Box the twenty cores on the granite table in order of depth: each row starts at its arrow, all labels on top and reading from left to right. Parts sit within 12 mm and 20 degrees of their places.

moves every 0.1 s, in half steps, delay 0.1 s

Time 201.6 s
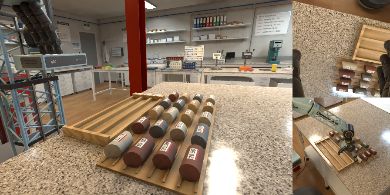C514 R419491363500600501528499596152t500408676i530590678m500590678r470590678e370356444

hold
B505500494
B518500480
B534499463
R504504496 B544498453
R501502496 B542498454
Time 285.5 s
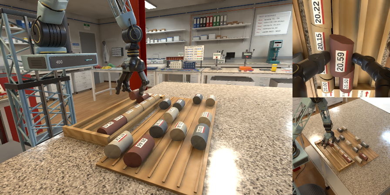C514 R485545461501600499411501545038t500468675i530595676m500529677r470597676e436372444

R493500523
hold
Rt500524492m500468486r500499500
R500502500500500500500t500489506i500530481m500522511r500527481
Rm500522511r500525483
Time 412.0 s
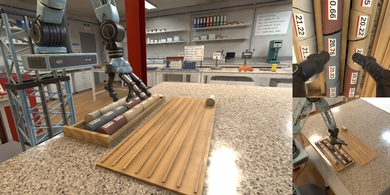C514 R474545429506600497590494457043t500466675i530624657m500532678r470624658e430367444

R606504536
R606504536
R606504536500500500500
R606504536
R606504536
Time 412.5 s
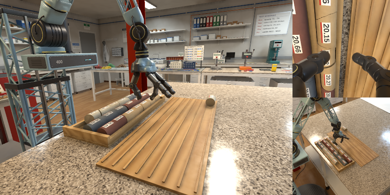C514 R501546439505600497590495457043t500466675i530624657m500532678r470624657e444374452

R606504536
R606502536501500498500
R606504536
R605504534500500500500e548544512
R605504534e548546515
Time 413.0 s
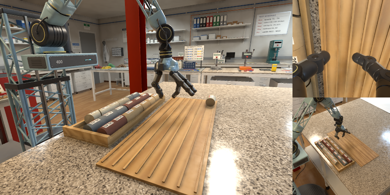C514 R529547448504600498590495457043t500466675i530624657m500532678r470624657e457384457

R605504534
R606504536501498498500
R608504537
R606504536
R606504536
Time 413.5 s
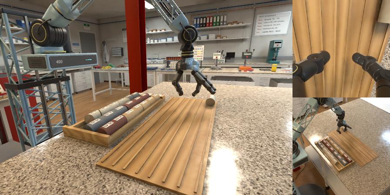C514 R556548457503600499590497457043t500466675i530624657m500532678r470624657e469397461

R606504536498500499500
R603504533
R598504534
R586504529
R563504522
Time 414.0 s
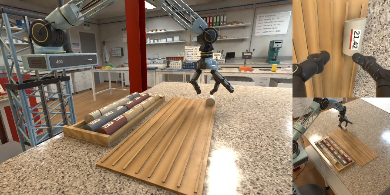C514 R582549466503600498590497457043t500466675i530624657m500532678r470624657e482415468

R539502513
hold
R504498501
hold
hold
R500514500t500498500m500502500
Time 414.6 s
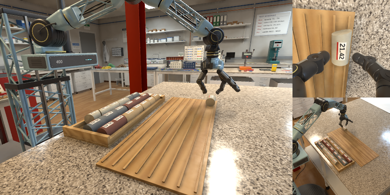C514 R589549469503600498590496457043t500466675i530624657m500532678r470624657e486424471

R501528498502500501500
R501542498
R503540497
R498534499
R500522500
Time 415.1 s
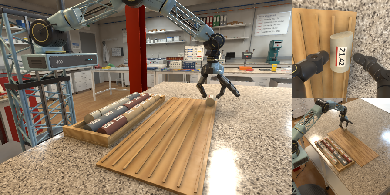C514 R589556469503600499590497457047t500464675i530624657m500534678r470624657e487429471

R500512500
hold
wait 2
Rt500501500m500498500
Rt500505500m500495500
Rt500508500
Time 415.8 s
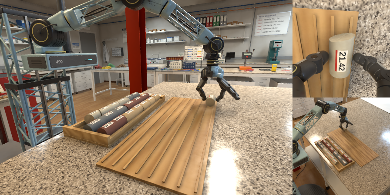C514 R590559469503600499590497457046t500464675i530624657m500533678r470624657e488431471

Rt500499500m500495500
Rt500504499i500499501m500492498
Rt500514496i500494505m500476492r500497503
Rt500525492i500493506m500464485r500493506
Rt500527490i500492506m500462483r500492506
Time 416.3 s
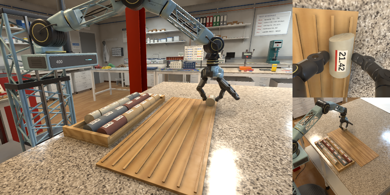C514 R590559469503600499590497457040t500466676i530622659m500529678r470623658e488431471

Rt500528490i500492506m500461483r500492506
R500492500i500492506r500492506
R498480499i500492505r500492505
R498460499i500492505r500492505
R491442498i500492505r500492505
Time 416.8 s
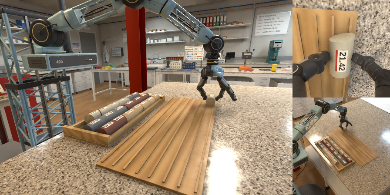C514 R589557468503600499590497457039t500467675i530609668m500529678r470610668e488430471

R469426487i500492505r500492505
R443426475i500492505r500492505
R419442462i500492504r500493504
R405466458
R397488454
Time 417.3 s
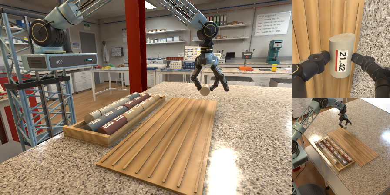C514 R577542463504600498590496457038t500467675i530598675m500529678r470599675e480412468

R394496454i500497501
R394498454
R396498456e451444466
R396500456500500500500
R396500456
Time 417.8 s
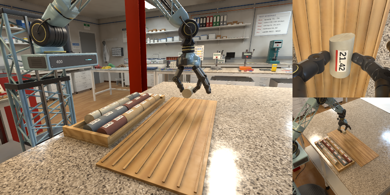C514 R550542451504600498590496457038t500467675i530594676m500529678r470598675e466394460

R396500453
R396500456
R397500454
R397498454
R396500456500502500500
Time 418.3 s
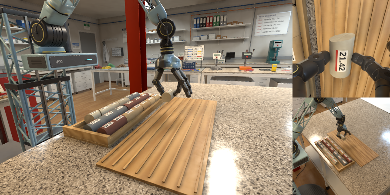C514 R524543439505600498590495457038t500467675i530594676m500529678r470598675e454382453

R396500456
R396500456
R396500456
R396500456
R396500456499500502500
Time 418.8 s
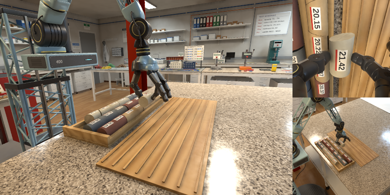C514 R497543428505600498590494457035t500469675i530594676m500527677r470598675e441374446

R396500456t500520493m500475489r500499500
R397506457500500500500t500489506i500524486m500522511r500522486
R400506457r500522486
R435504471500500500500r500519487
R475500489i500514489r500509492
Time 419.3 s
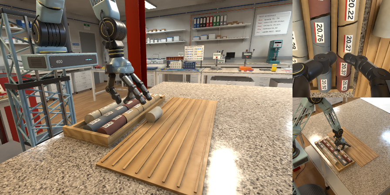C514 R472544416506600498590494457018t500477675i530614665m500519677r470616664e428369438

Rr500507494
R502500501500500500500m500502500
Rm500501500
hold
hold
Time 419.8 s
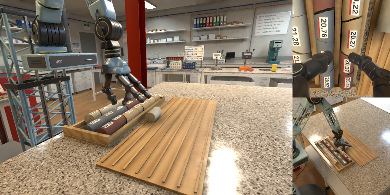C514 R471544416507600498590493457027t500474676i530625657m500524678r470625657e426369436

R512498502t500496500m500504500
R524498502t500493500m500507500
R552496507t500491500m500509500
R576496512498500499500
R592500515497500497500
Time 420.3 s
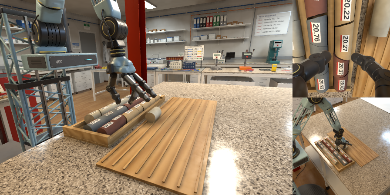C514 R478544417507600498590493457041t500467676i530625657m500531678r470625657e428369437

R599506516497500497500
R599510516498500496500
R595512515498500496500
R573512513
R550510509
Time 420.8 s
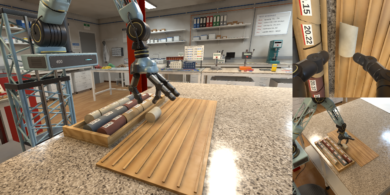C514 R502545421509600496590491457046t500464676i530625657m500534678r470625657e441376442

R527506502
hold
R502500501
hold
hold
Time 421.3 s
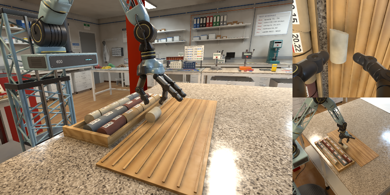C514 R507547422509599496590490457046t500464676i530625657m500534678r470625657e445379443

hold
R498512499
R498524499
R498538499
R500544500
R499544502
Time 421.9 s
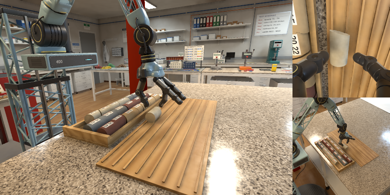C514 R507551422509599496590490457046t500464676i530625657m500534678r470625657e448381442

R500536500498500499500
R498526499
R498518499
R500510500
hold
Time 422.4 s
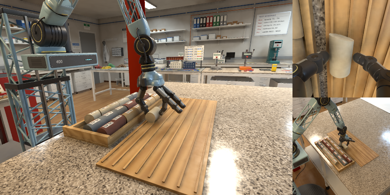C514 R507559422509599495590489457046t500464676i530625657m500534678r470625657e453387441

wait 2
Rt500501500m500496500
Rm500495500
Rm500495500
Rt500506499i500499501m500493498
Rt500516495i500494505m500478492r500497503
Rt500526491i500493506m500464485r500493506
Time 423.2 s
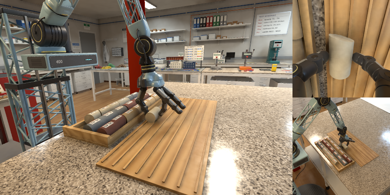C514 R507560422510599495590489457044t500464676i530625657m500531679r470625657e453387442

R499496502t500528490i500493506m500461483r500492507
R499488502i500492506m500460483r500492506
R500472500i500492506r500492506
R500452500i500492506r500492506
R494432495i500492505r500492505
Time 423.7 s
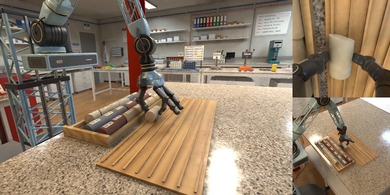C514 R507558422509599495590489457040t500467675i530614666m500530678r470614666e452386442

R486416488i500492505r500492505
R467422474i500493504r500496502
R443446459i500492504r500495503
R423474445502500501500r500495503
R417490437502500504500i500494503r500494503
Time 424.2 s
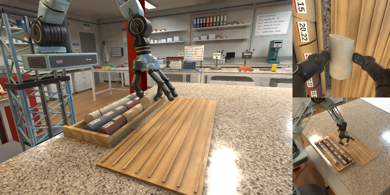C514 R501541417510599495590489457040t500467675i530603673m500530678r470605671e438374442

R417496437503500505500i500495502
R419498441503500508500
R417498440507500511500i500497501r500497501
R419498438507500514500
R419498438507502514500r500496501
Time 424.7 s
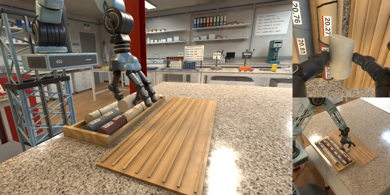C514 R480540402505600498590495457040t500467675i530595676m500530678r470599675e425371431

R420498440505500515500e464506459
R420498440507500516500e466508460
R419498438507500516500
R419498438507500514500
R419498441507500514500
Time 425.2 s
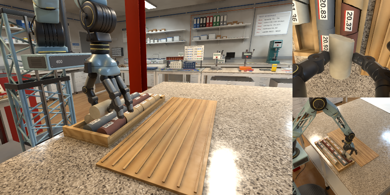C514 R459540386492600504590509457040t500467675i530595676m500530678r470594676e416373421

R419498438505500512500
R419498438504500511500
R417500440503500508500
R419502441500500506500
R422516444500500503500
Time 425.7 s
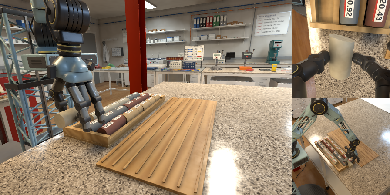C514 R438540370483598509589519458040t500467675i530595676m500530678r470595676e409376413

R432538450
R447562463
R472578481
R490574494499500502500
R500558500
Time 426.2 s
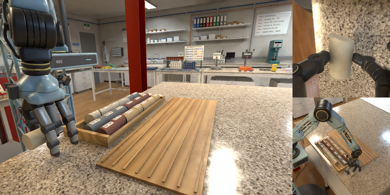C514 R423552359482598510588521458040t500467675i530595676m500530678r470595676e405384401

R503536500
R502522501
R500512503
hold
R500498500
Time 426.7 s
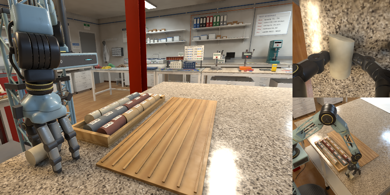C514 R422562359481598509588521458040t500467675i530595676m500530678r470595676e409391397

hold
hold
R500500500
R500502500
R500498500
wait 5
Rt500525491m500462483
R500500500t500512497m500481494
Rt500499500m500499500
Rm500501500
hold
Rt500500499
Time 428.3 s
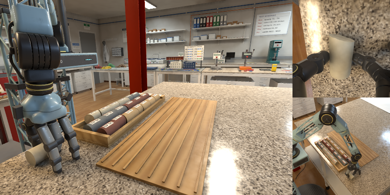C514 R423562359481598509588521458044t500465676i530595676m500532678r470595676e409391397

Rt500499500i500502499m500501500r500502499
Rt500497500m500503500
Rt500497500m500504500
Rt500497500m500503500
Rt500499500m500501500
R499500502497500495500t500501500
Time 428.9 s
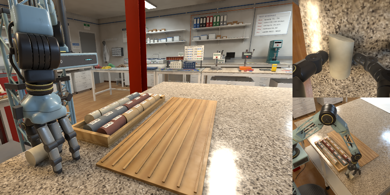C514 R422562359481598509588521458050t500462675i530596675m500536678r470596675e409391397

R497500503492500485500
R493500505488500474500t500501500i500507497r500507497
R490500505486500467500i500514492r500513493
R489500504483500464500i500517490r500516491
R492500503483500464500t500499500i500516489r500516490
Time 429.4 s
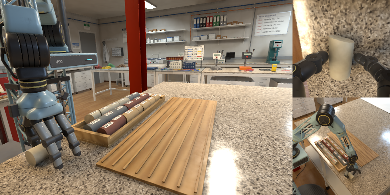C514 R422563359496600502590504457050t500463675i530602673m500536678r470602672e399387396

R492500506486500467500i500512491r500513491
R493500505486500470500i500510493r500511492
R492502503486500470500r500508494
R493502505486500470500i500505496r500505496
R493502505489500472500r500502498
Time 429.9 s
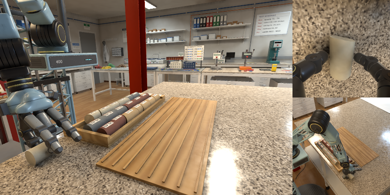C514 R421563360523597488587474459051t500462675i530623659m500536678r470622659e375387392

R496500502492500482500
R502500501497500492500i500504496r500503498
hold
Ri500505496r500503497
Rt500500501i500503497m500499500
